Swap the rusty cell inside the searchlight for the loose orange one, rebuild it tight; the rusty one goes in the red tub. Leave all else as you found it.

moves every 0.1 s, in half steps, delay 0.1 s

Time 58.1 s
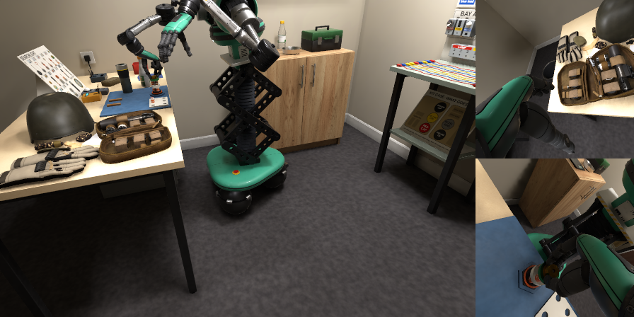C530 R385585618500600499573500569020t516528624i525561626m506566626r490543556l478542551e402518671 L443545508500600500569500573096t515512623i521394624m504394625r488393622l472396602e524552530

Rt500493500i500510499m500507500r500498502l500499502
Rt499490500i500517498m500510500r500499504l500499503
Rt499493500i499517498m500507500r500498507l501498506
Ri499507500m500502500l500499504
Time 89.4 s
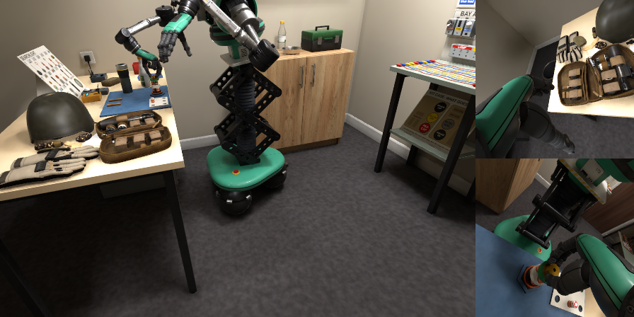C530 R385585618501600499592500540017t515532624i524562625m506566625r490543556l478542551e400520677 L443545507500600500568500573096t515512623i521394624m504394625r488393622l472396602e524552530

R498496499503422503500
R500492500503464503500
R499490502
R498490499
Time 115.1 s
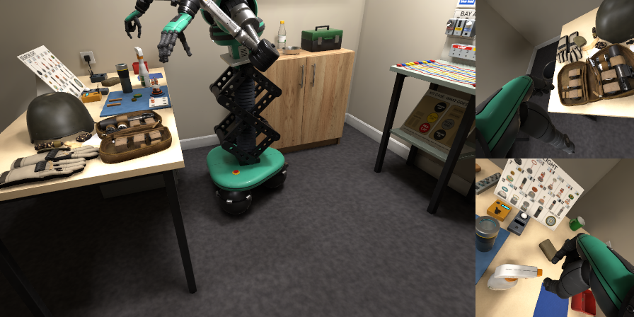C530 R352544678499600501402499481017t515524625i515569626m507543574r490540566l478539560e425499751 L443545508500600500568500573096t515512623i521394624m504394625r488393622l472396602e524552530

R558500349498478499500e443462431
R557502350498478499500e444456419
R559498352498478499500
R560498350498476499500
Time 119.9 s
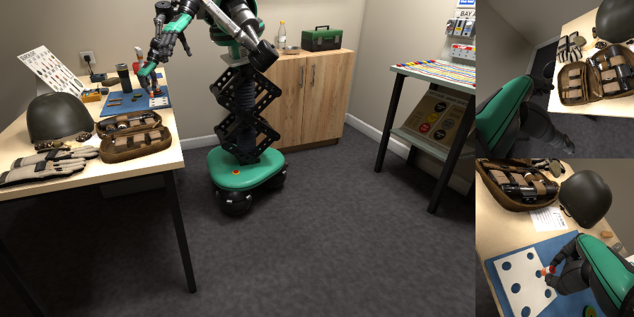C530 R389591584500600500437500422004t515532624i516559626m507544566r490542559l478540554e398512683 L443545507500600500569500573096t515512623i521394624m504394625r488393622l472396602e523552530

R501394535e500434548
R501420565e500450572
R500454594e502468598
R500482612e507484610
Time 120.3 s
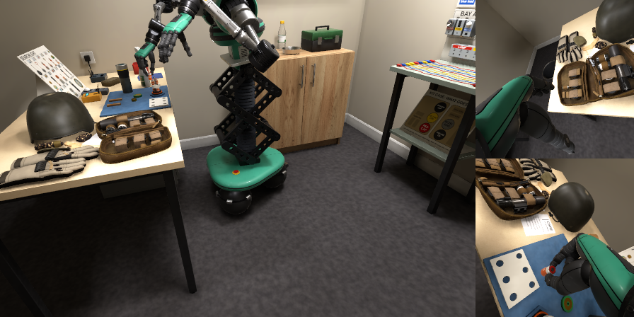C530 R389575595499600500437499422004t515532624i516559626m507544566r490542559l478540554e399502697 L443545507500600500569500573096t515512623i521394624m504394625r488393622l472396602e523552530

R500496618e514492614
R501506599e517496595 Le504494498
R500522569
R500524537
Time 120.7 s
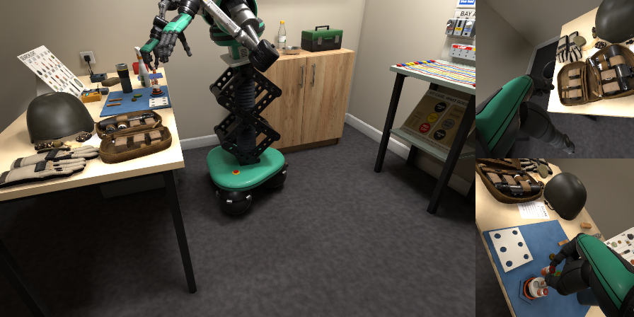C530 R389575615499600499437499422004t515532624i516559626m507544566r490542559l478540554e402501716 L443545508500600500569500573096t515512623i521394624m504394625r488393622l472396602e524552530

hold
hold
hold
hold
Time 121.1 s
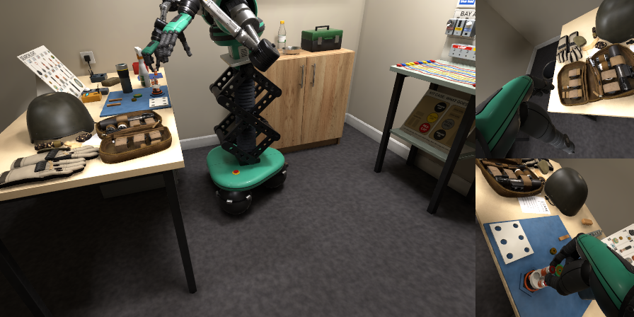C530 R389578616500600500437500422004t515532624i516559626m507544566r490542559l478540554e402502717 L443545507500600500568500573096t515512623i521394624m504394625r488393622l472396602e524552530

R496512499504500495500
R490524499507500492500
R490536499
R493538502
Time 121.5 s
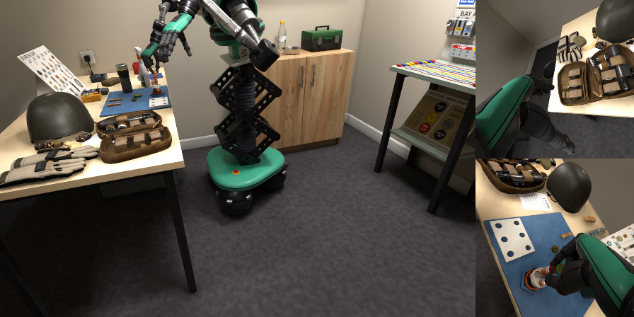C530 R388582616503600503437505422004t515532624i516559626m507544566r490542559l478540554e401504715 L443545507500600500568500573096t515512623i521394624m504394625r488393622l472396602e524552530

R496538505
R499532504
R499524502e498508496
R500518500
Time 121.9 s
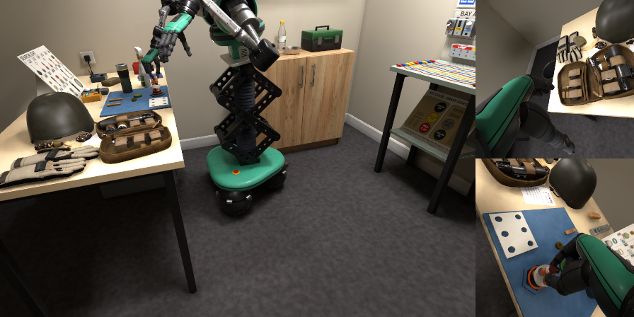C530 R387588617503600503437504422004t516532624i516559626m507544566r490542559l478540554e400507714 L443545507500600500568500573096t515512623i521394624m504394625r488393622l472396602e524552530

R500514500
R501514498
hold
R501502498
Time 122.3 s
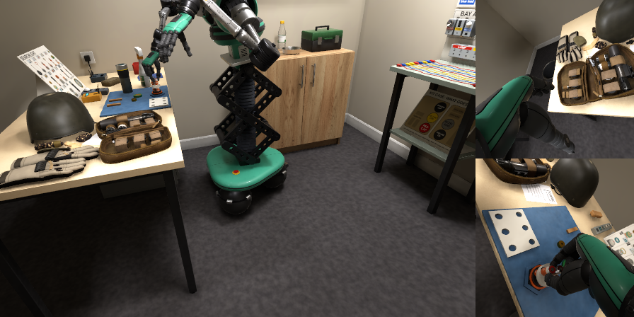C530 R387591617503600503437504422004t516532624i516559626m507544566r490542559l478540554e400508714 L443545507500600500568500573096t515512623i521394624m504394625r488393622l472396602e524551530

hold
hold
Rt499506499
Rt499504499i501495499
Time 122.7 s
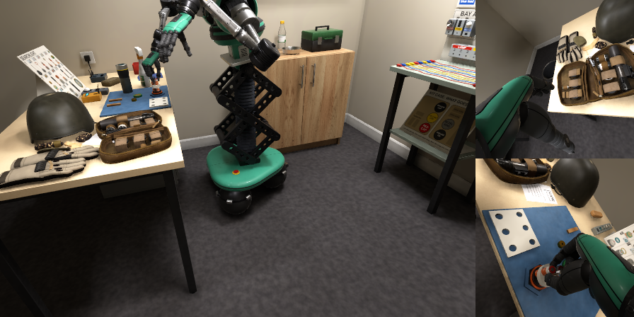C530 R387591617503600503437504422004t515531624i516558626m507544566r490542559l478540554e400508714 L443545507500600500568500573096t515512623i521394624m504394625r488393622l472396602e524551530

Rt500502500i500498500
Rt501500500i500501500
Rt501499500
Rt501498499i500502499
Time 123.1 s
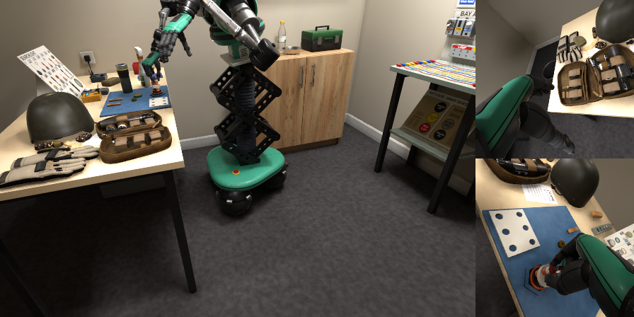C530 R387591617503600503437504422006t516530625i516560626m507544566r490542559l478540554e400508714 L443545507500600500568500573096t515512623i521394624m504394625r488393622l472396602e524551530

Rt500497500i499502500
Rt500494500i499507500m500500501r500500501l500500501
Rt499496500i499507500m500500504r500498503l501499502
Rt500499500m500500505r500498503l501498503
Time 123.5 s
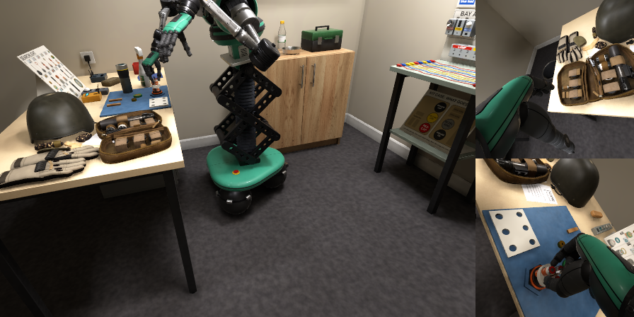C530 R387591617503600503437504422014t515525624i515566626m507544568r490541561l478540555e400508714 L443545507500600500568500573096t515512623i521394624m504394625r488393622l472396602e524551530

Ri500502500m499500505r500498503l501499503
R502496501m499499503r500500502
R502476501499500502500m500500502r500500502l500500502
R502452501497500503500m500500502r500500502
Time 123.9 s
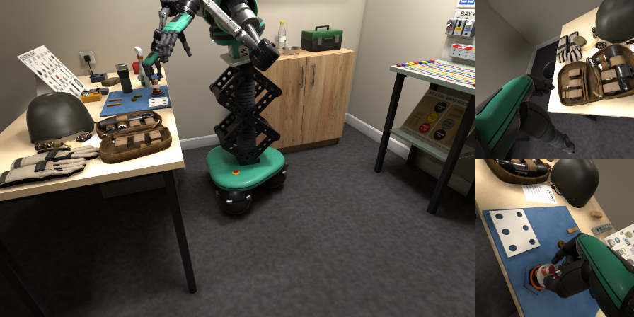C530 R388590617503600503437504422014t515526624i515568626m506543573r490540564l479539558e400508714 L443545507500600500568500573096t515512623i521394624m504394625r488393622l472396602e524551530

R500436500496500505500r500500502
R499436502496500505500l500500501e510464516
R502458501497500503500r500501501e506478508
R502482501e503488503
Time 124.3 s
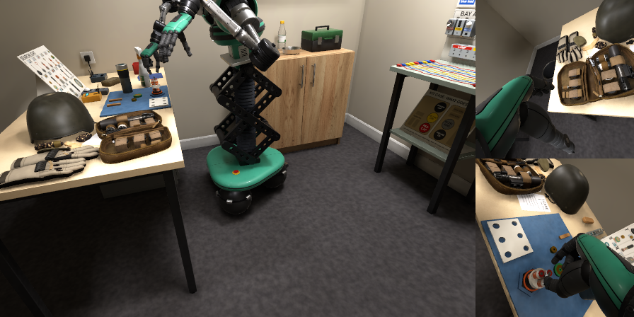C530 R387578617500600500437500422014t515526624i515568626m506543574r490540566l478539559e402502717 L444545507500600500569500573096t515512623i521394624m504394625r488393622l472396602e524552530

R500498500
hold
hold
Rt499499500i500502500m500501501
Rt499491502i501511502m499501512
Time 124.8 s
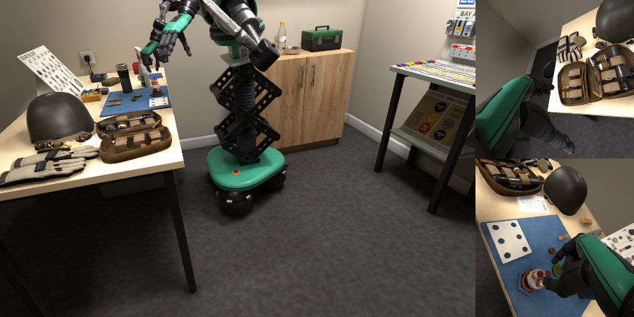C530 R387578617500600500437500422015t515526624i515569626m506543574r490540566l478539560e402502717 L443545507500600500568500573096t515512623i521394624m504394625r488393622l472396602e524552530

Rt499477502i503523502m498511532
Rt500468499i506530499m498539546
Rt501472496i506525496m501560535
Ri506514496m502545516
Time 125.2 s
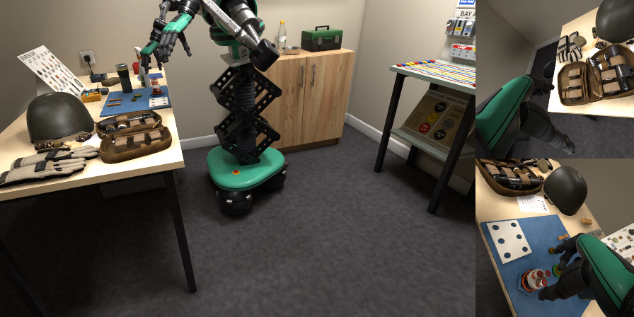C530 R387578617500600500437500422081t515495625i521601626m504581624r490540566l478539560e402502717 L443545507500600500568500573096t515512623i521394624m504394625r488393622l472396602e524552530

Rt500493498m502526501
hold
Ri500503499
R490498499t500510502i500498500m500495500
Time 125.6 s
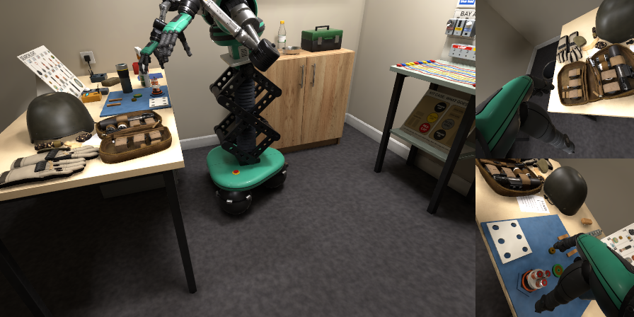C530 R387578617500600500437500422096t515488623i524603625m506606625r490540566l478539560e402502717 L443545507500600500568500573096t515512623i521394624m504394625r488393622l472396602e524552530

R460498500500496500500t500516501i500492500m500488500
R426500499500492500500t500516501i500490500m500487500
R398502501500490500500t500512500i500493499m500487500
R394510500500488500500t500506500i500492499m500488500e493508481
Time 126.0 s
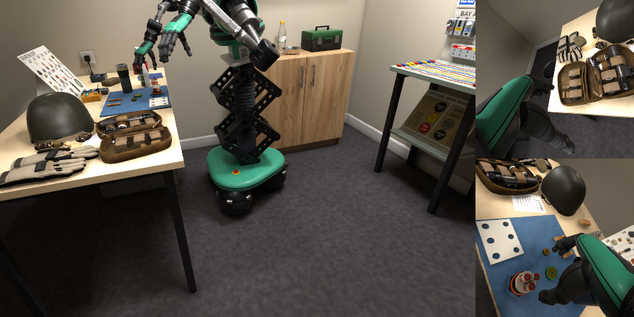C530 R375578617500600501441501419071t515506624i523592626m506591625r490540566l478539560e401503716 L444545507500600500568500573096t515512623i521394624m504394625r488393622l472396602e524552530

R406536500499488502500t500505500i500492499m500495500e490522475
R431566500499490502500i500496500m500496500e488538474
R462592501499490502500m500499500e489554477
R486596501499490502500t500506500i500498500m500496500r500500498l500501498e492550479
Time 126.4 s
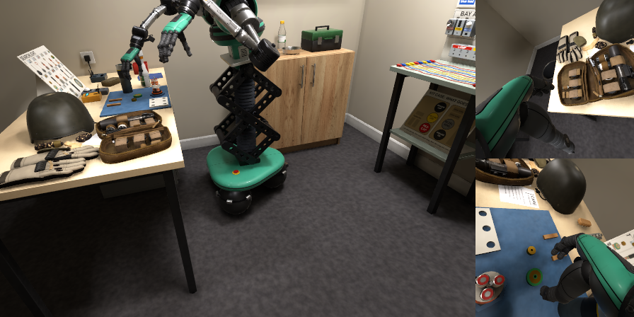C530 R360589617500600500447500415060t515510624i523586625m506584625r490540566l478539560e399509711 L443545507500600500568500573096t515512623i521394624m504394625r488393622l472396602e524552530

R500580500t500499500i501500500m501500500r499500500l500501500
R503554500t500499500i500498500m501500500r500500501
R503528500i500499500m500501500r500500501
hold
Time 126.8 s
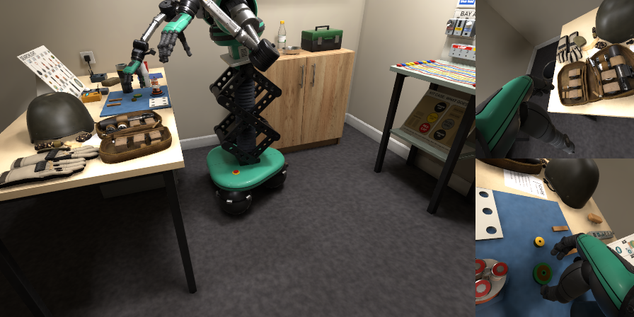C530 R360602616500600500450500414058t515511624i524584625m507583625r490540566l478540559e399516709 L443545507500600500568500573096t515512623i521394624m504394625r488393622l472396602e524552530

hold
hold
R500518500500498500500
R500536500
R501544498
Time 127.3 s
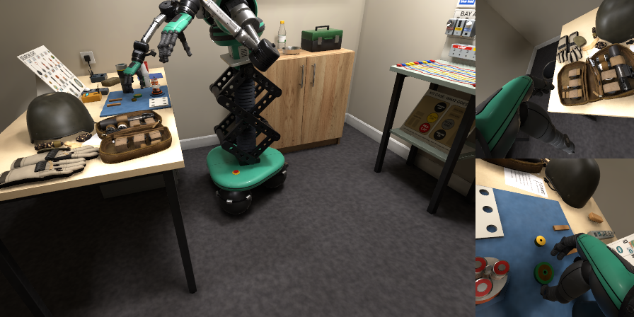C530 R360604617500600500450500413058t515511624i524583625m506584625r490540566l478540559e398518708 L443545507500600500568500573096t515512623i521394624m504394625r488393622l472396602e524552530

R500534500
R500518500
hold
hold
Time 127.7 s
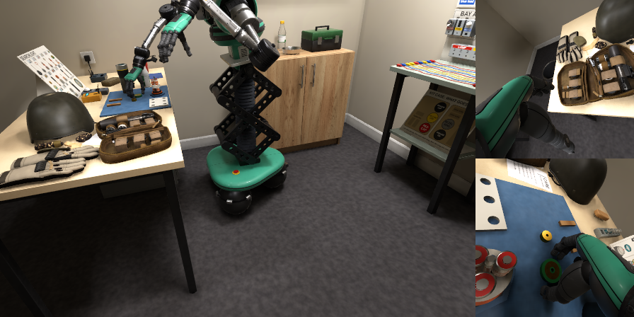C530 R360609616500600500450500413058t515510624i524583625m506584625r490540566l478540559e398520707 L444545507500600500568500573096t515512623i521394624m504394625r488393622l472396602e524552530

hold
Rt501502500i500498500m500498500
R502500501t501505500r500500499
Rt501509500i500496500m500497500r500500497l501500498
Rm500497500
Rt500507500i500496500m500496500r500500497l501500497
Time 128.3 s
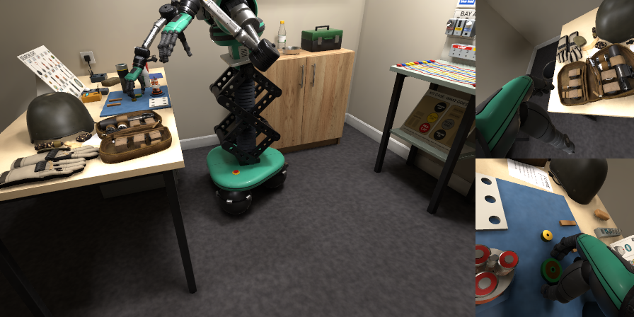C530 R360609617500600500450500413050t515515624i524580625m506581625r490540564l479540558e398520707 L443545507500600500568500573096t515512623i521394624m504394625r488393622l472396602e524552530

Rt500506500i500496500m500496500r500500497
Rt500506499i500496499m500496499r500500497l500500498
Rt500506499i500496500m500496500r500500497l500500498
Rt500506499m500496500r500500497l500500498
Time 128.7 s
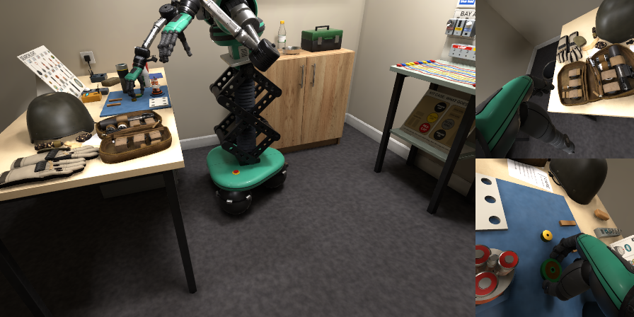C530 R360609616500600500450500413041t515520624i524576625m506577625r490540560l479540555e398520707 L443545507500600500568500573096t515512623i521394624m504394625r488393622l472396602e524552530

Ri500497500r500501498l500501498
Rt500506499i500496499m500496499l500501498
Rr500501499
Ri499497500r500501499l500501499
hold
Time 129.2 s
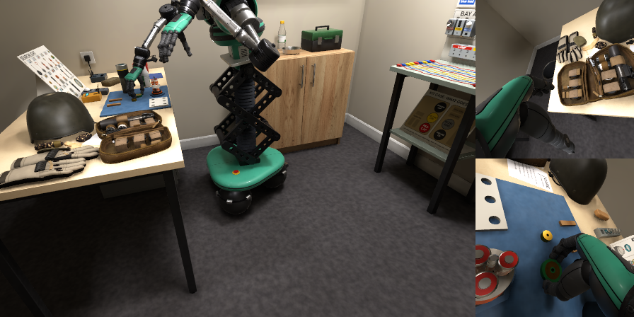C530 R360609616500600500450500413040t515520624i524574625m506576625r490541558l478541553e398520707 L443545507500600500568500573096t515512623i521394624m504394625r488393622l472396602e524552530

hold
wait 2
R499496502
R499492502
R498488499
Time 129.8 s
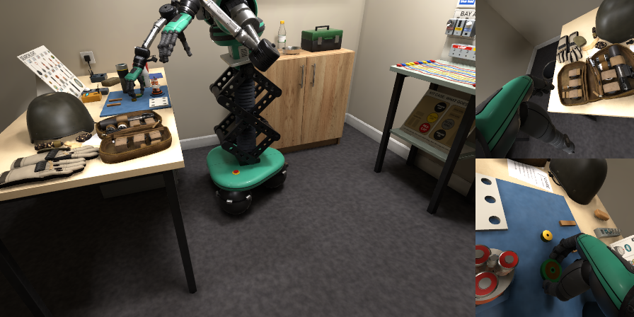C530 R360609617500600500450500413040t515520624i523575625m506576625r490542558l478541552e398520707 L443545507500600500568500573096t515512623i521394624m504394625r488393622l472396602e524552530

R501480498e500484500
R501454498e501470508
R500424500500502500500e502456515
R502398501500504500500e506448527
